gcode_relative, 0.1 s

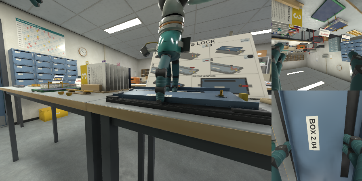R 425 136 30, 1 4 -100, 100 9 1, 99, tips 0 -59 146, 12 57 147, -12 57 147. L 207 578 335, 65 58 -50, -63 78 8, 126, tips 0 75 145, 12 -74 147, -12 -74 147. Base. Camera 166 54 60, 81 58 -9, 58 -81 0

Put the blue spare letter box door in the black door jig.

T1 G91 G1 X0.2 Y0.4 Z-0.4 A0.0 B0.0 C0.0 S84.2
